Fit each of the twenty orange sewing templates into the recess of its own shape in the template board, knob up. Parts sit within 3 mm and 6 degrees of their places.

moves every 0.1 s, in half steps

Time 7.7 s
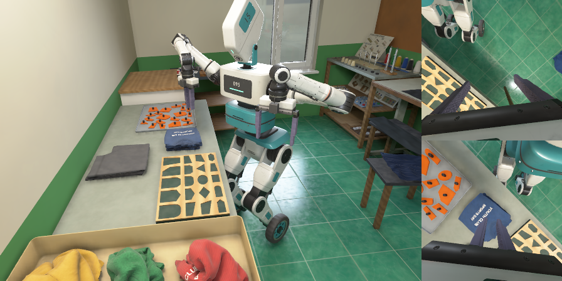C528 R465640615500600500566500425027e449561688 L560633497499600500586500449128e625599511

R498500501 L537500502501494497500e529496519
L535500503501494497500e527498518
L530500503500494500500e528496520
L521500503500496500500e520498514
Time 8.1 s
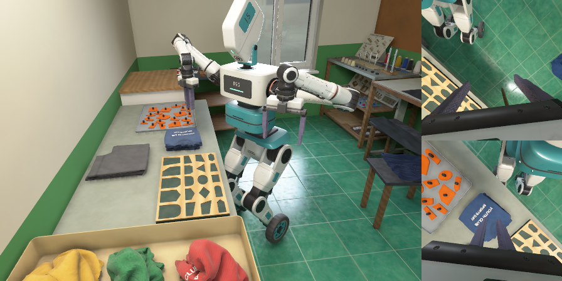C528 R464640615500600500566500425027e449561689 L567633497500600500588500453128e631599515

L512500501
hold
L500500500
hold
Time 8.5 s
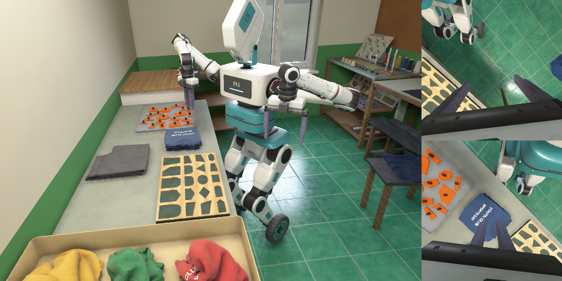C528 R464640615500600500566500425027e449561688 L568633498500600500588500453128e632599516

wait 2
R498500501
R495500503501502502500
R487498504502504504500
R478496509501506506500e511492508
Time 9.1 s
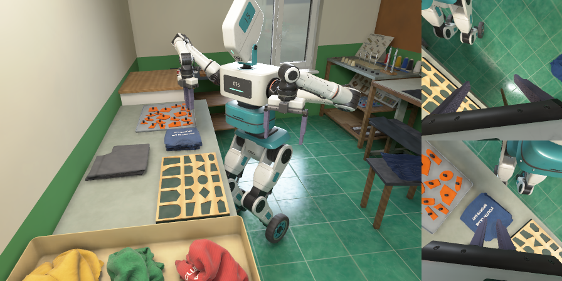C528 R463640616499600500565501424027e449561689 L568633498500600500588500453128e632599516

R469494513502510508500e516488514
R462492519503512510500e519486515
R455490522504514512500e520486517
R447488528502518513500e524486522
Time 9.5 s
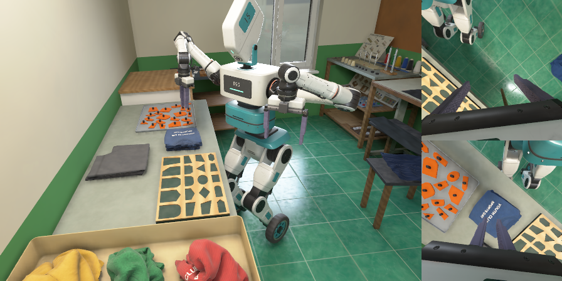C528 R455638620492600502558506419027e453559692 L568633498500600500588500453128e632599516

R441486534503520514500e528484524
R435482541503522516500e531484527
R433478549504526518500e535484530
R431474559503528519500e539486534
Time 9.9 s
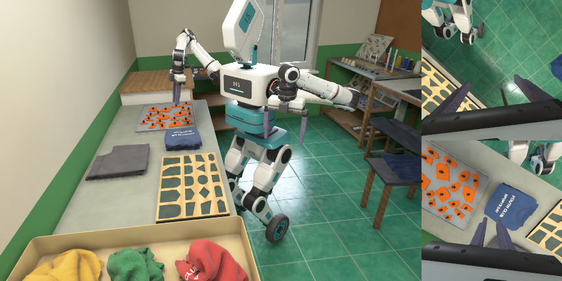C528 R441635629482598506542513410027e460556698 L568633498500600500588500453128e632599516

R429470568503530519500e543486537
R432468578502532517500e544490541
R434468588502534517500e547494541
R439468597502536517500e551498544
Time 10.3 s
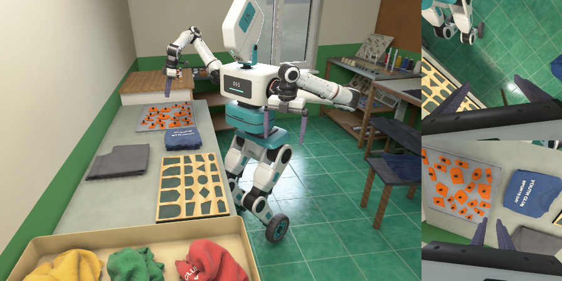C528 R426628645472595512518518403027e469554708 L568633498500600500588500453128e632599516

R446470607501538515500e552502546
R452472615498540514500e552508548
R462478621497542513500e554512547
R471486626498542510500e553518545
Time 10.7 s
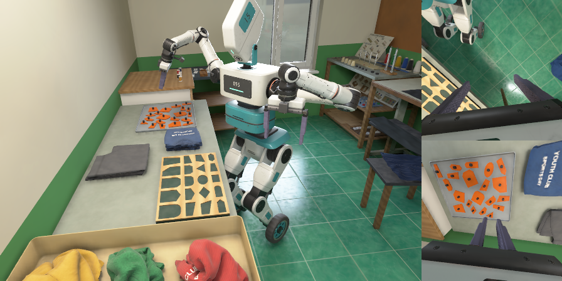C528 R416622670468593519488516402027e480557719 L568633498500600500588500453128e632599516

R483494629497540508500
R492504629496540504500
R502514626493540504500e546536544
R511526622492540502500e544544545
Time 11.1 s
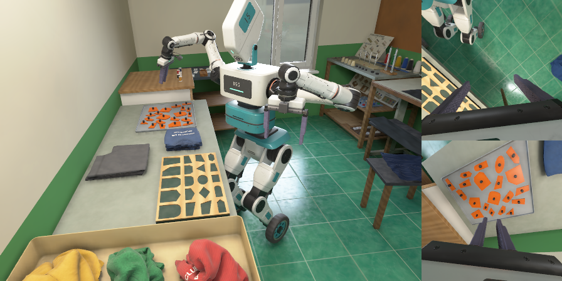C528 R414623697471593523459510409027e492564729 L568633498500600500588500453128e632599516

R519536615490540498500e543548541
R524544608489538496500e540552536
R531550599489536496500e539558534
R533556586489534496500e535558530
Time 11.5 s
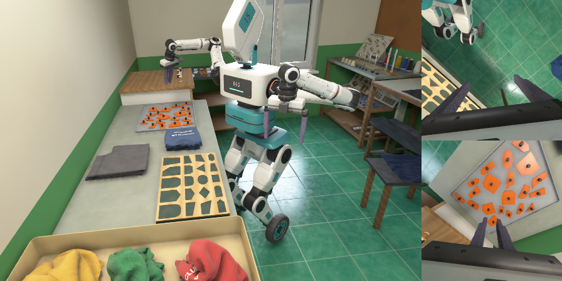C528 R419632721479595522435503424027e501576738 L568633498500600500588500453128e632599516

R533562575488532495500e531558527
R534566564488530493500e527560523
R534568550488526493500e525560519
R531568540488524493500e519558515
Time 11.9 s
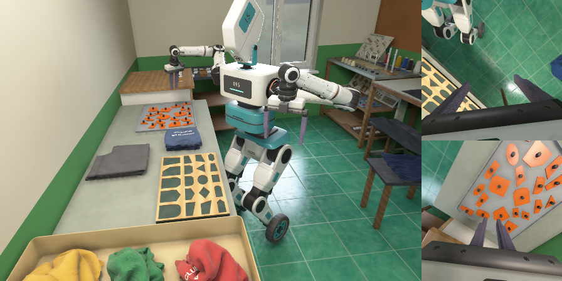C528 R426647735487598515420499440027e507589743 L568633498500600500588500453128e632599516

R530568530488522493500e520556513
R528566522488518493500e513554509
R525562514490516494500e510550506
R521556507490514494500e506540504
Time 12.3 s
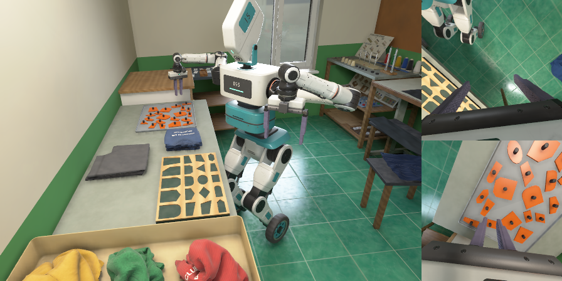C528 R432661740494600507412498452027e510601745 L568633498500600500588500453128e632599516

R518550505492510493500e504538503
R516544501493508495500e505534502
R513536498494506496500e503528501
R510528497496506496500e502524499
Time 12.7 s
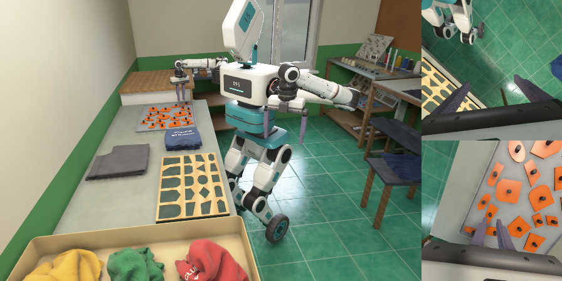C528 R436671740498600502409499458027e512608746 L568633498500600500588500453128e632599516

R507520496
R504512498499502498500
hold
R500500500
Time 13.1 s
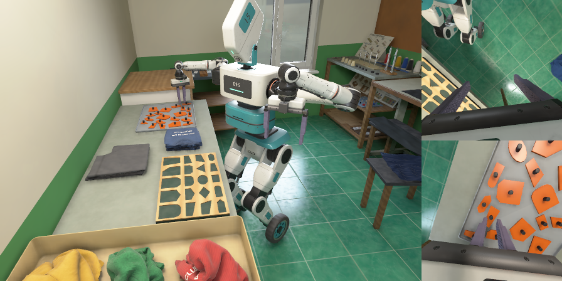C528 R437674740500600500408500460027e512610746 L568633498500600500588500453128e632599516

hold
hold
R500508500
R503518501498500501500
R503530501
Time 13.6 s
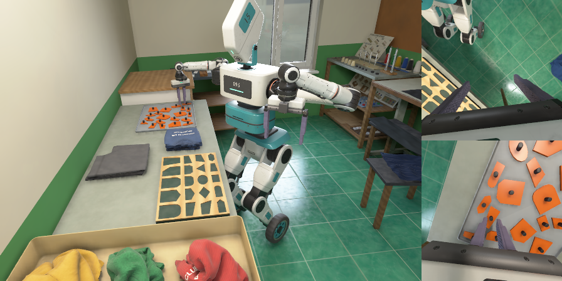C528 R437677740500600500408499460027e512611746 L568633498500600500588500453128e632599516

R502534504
R501534502e497514499
R501530502
R500522500500500500500
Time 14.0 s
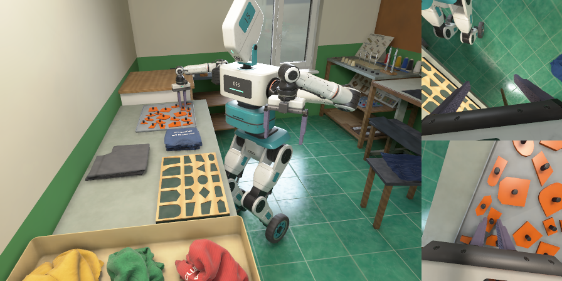C528 R437684740500600500408500460027e512613745 L568633498500600500588500453128e632599516

R500516500
R500510500
R500506500500500500480
hold
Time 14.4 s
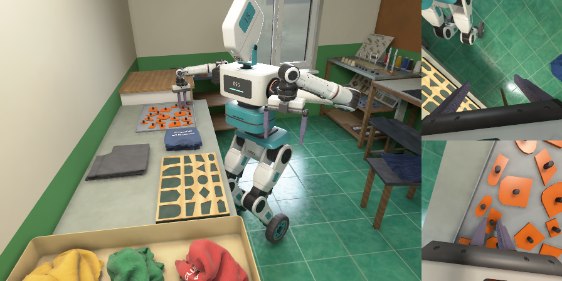C528 R437686740500600500408500460027e512614745 L568633498500600500588500453128e632599516

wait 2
R500500500
hold
R500498500
R500488500
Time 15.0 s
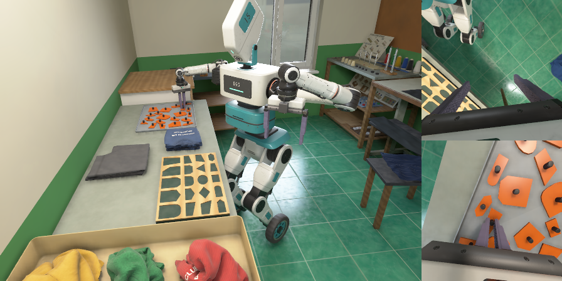C528 R437685740500600500408500460013e512614745 L568633498500600500588500453128e632599516

R501474497
R502456486e500494500
R501440470
R500434442500498500500
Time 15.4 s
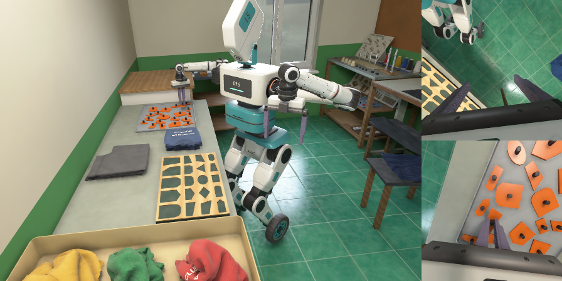C528 R437675736499600500408499460013e512612746 L568633498500600500588500453128e632599516

R503436416
R506446394499498498500e470492503
R506460381e454500502
R508478376499498498500
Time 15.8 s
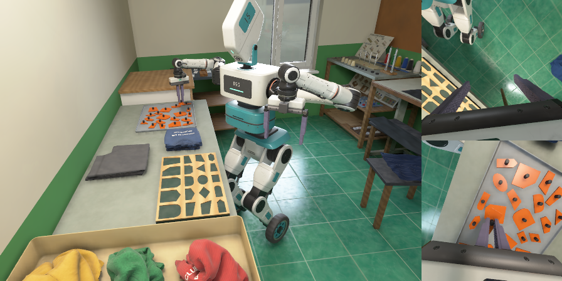C528 R438664712500600500409500459013e506609746 L568633498500600500588500453128e632599516

R508494376
R510500375497498499500
R510500375497496499500e412498485
R511500374e399504476
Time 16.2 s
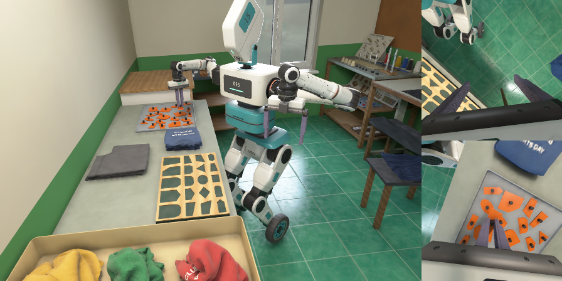C528 R441664685500600501410500457013e490607744 L568633498500600500588500453128e632599516

R511500374497498499500
R511500374
R513502373498498501500
R514500375498496501500
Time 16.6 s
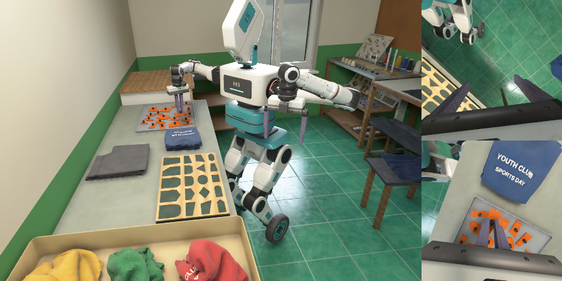C528 R443664658500600501411500455013e464607733 L568633498500600500588500453128e632599516

R515500377
R517500376497498499500
R517500376e409506380
R517500376498498501500e426500373 Le500500500
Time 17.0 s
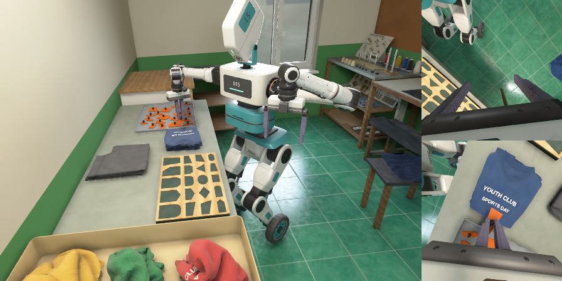C528 R447664632500600501411501454013e440609708 L568633498500600500588500453128e632599516

R518498378
R520498377497498499500
R520498377497496499500
R520500378
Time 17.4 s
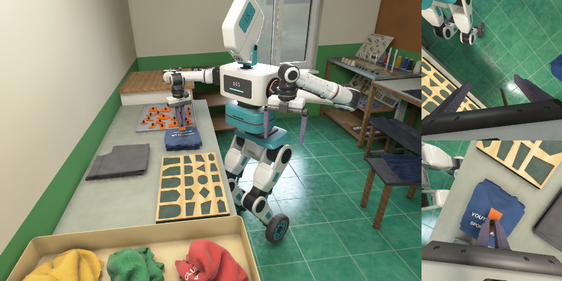C528 R451663605501600501412501452013e430610679 L568633498500600500588500453128e632599516

R522500378
R522500378498498501500
R522500378e517490380
R523500379496498502500e527486388
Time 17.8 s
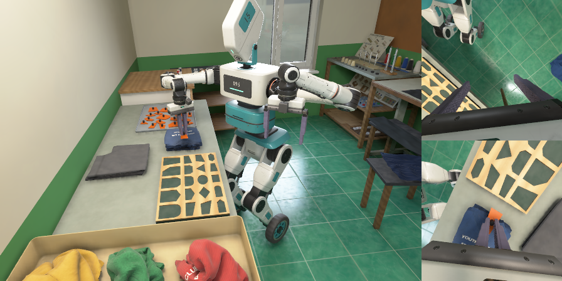C528 R457663578501600501413501451013e431609651 L568633498500600500588500453128e632599516

R522500382496496502500
R519508395
R516516410
R511528432
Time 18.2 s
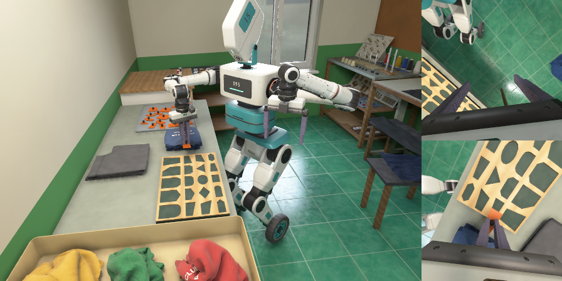C528 R462666557500600501414501450013e439608630 L568633498500600500588500453128e632599516

R507538452
R502544472
R499544489498498501500
R498534496
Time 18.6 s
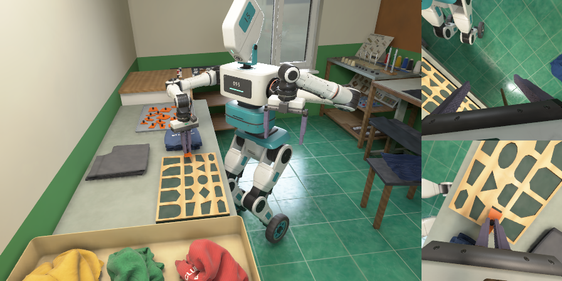C528 R463675552500600500414500449013e443612624 L568633498500600500588500453128e632599516

R497524499
R498514501
hold
hold
hold
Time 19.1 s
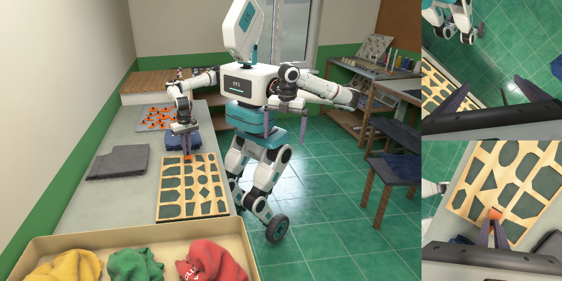C528 R462677552500600500414500449013e443614624 L568633498500600500588500453128e632599516

R497510499
R495522498500502500500
R497526499
R499524498
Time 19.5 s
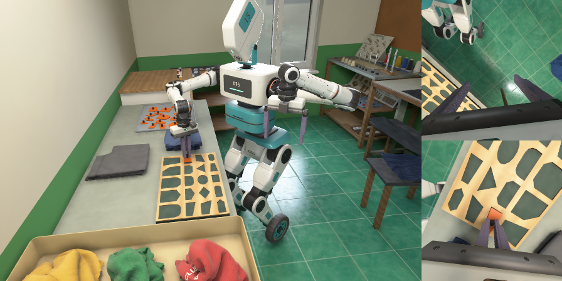C528 R462682552500600500413500450013e443615624 L568633498500600500588500453128e632599516

R500518500
R500512500
R500506500
hold
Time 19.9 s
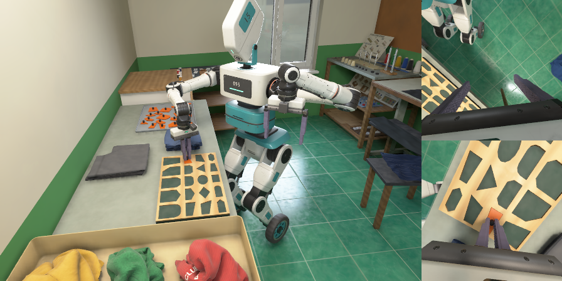C528 R462684552500600500414500450013e443617625 L568633498500600500588500453128e632599516

hold
R500500500500500500514
hold
hold
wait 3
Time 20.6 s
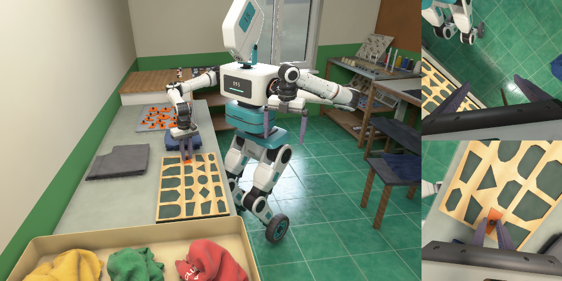C528 R462684552500600500413500450027e443617625 L568633498500600500588500453128e632599516

R500498500
R500486500
R499472503
R496456515500502500500
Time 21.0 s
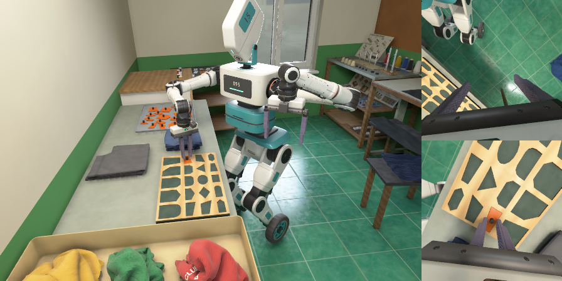C528 R462680552500600500413500450027e443615625 L568633498500600500588500453128e632599516

R494444532500504500500
R487438560500506500500
R483444588502508499500
R480460608502512499500
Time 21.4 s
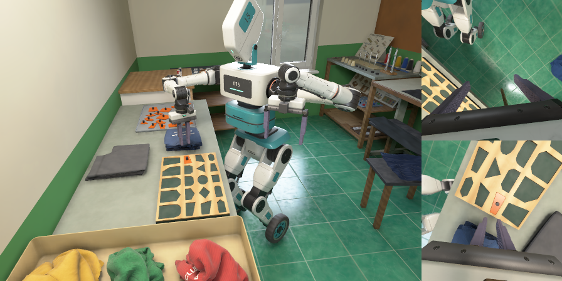C528 R459667567500600499411499455027e436610636 L568633498500600500588500453128e632599516

R478478622502514499500
R474490629502514499500
R474498629502512499500
R476502628504512498500
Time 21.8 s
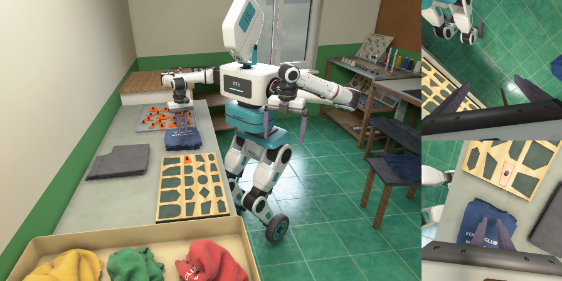C528 R453665594499600498407499463027e429610662 L568633498500600500588500453128e632599516

R477504630504514498500
R475502630502514499500
R475502630502514499500
R477502630504514498500
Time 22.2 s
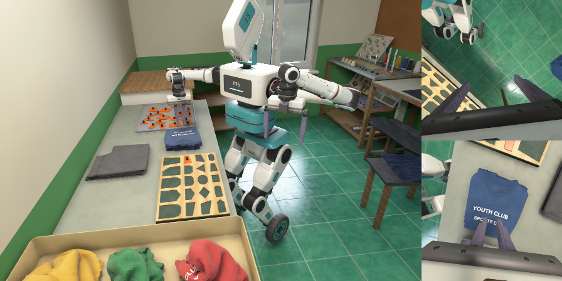C528 R448666622499600499404499474027e433610692 L568633498500600500588500453128e632599516

R476502628504512498500
R474502629502512499500
R474500629502514499500
R477500630502514499500
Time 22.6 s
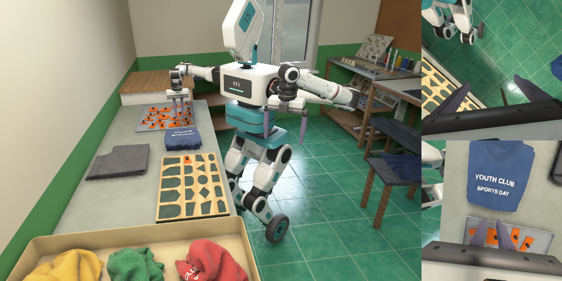C528 R443666650500600499401500483027e450608721 L568633498500600500588500453128e632599516

R476502628502514499500e612494596
R476502628502514499500
R473500627502512499500
R474500629503512501500
